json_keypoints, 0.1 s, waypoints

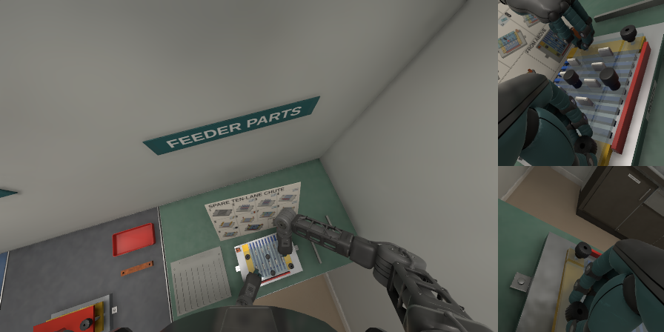R 166 -170 58, 0 0 -100, -100 -6 0, 16, tips 15 31 124, 24 62 125, 6 63 125, -10 40 61. L 15 -22 59, 1 1 -100, -90 44 0, 16, tips 16 -32 124, 24 -63 125, 6 -62 124, -10 -40 62. Base. Head 0 69. Camera 216 0 992, 36 0 -93, 0 -100 0
{"right": {"points": [166.6, -170.8, 178.3, 184.5, -169.3, 58.3, 148.4, -171.3, 58.3], "thumb": [14.5, 31.4, 123.8], "index": [24.0, 62.4, 125.2], "middle": [5.8, 62.6, 124.5], "ring": [-9.9, 40.5, 61.1]}, "left": {"points": [14.6, -23.4, 178.8, -0.9, -14.5, 58.8, 31.3, -30.4, 58.8], "thumb": [16.1, -31.6, 123.9], "index": [23.6, -62.7, 125.0], "middle": [6.1, -62.4, 124.4], "ring": [-10.4, -40.0, 61.6]}, "base": [0.0, 0.0, 0.000], "head": [0.000, 1.201]}

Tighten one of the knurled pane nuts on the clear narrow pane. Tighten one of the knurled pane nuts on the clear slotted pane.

{"right": {"points": [166.2, -170.7, 178.7, 174.5, -176.8, 58.7, 158.1, -163.4, 58.7], "thumb": [17.2, 47.2, 118.9], "index": [22.7, 55.1, 123.2], "middle": [5.8, 57.6, 122.7], "ring": [-9.9, 41.0, 57.8]}, "left": {"points": [15.6, -22.9, 179.1, 12.4, -13.3, 59.1, 19.9, -32.8, 59.1], "thumb": [17.0, -46.4, 119.8], "index": [22.6, -55.2, 123.0], "middle": [6.1, -56.4, 122.5], "ring": [-10.4, -41.3, 57.5]}, "base": [0.2, 0.0, -0.001], "head": [0.002, 1.198]}
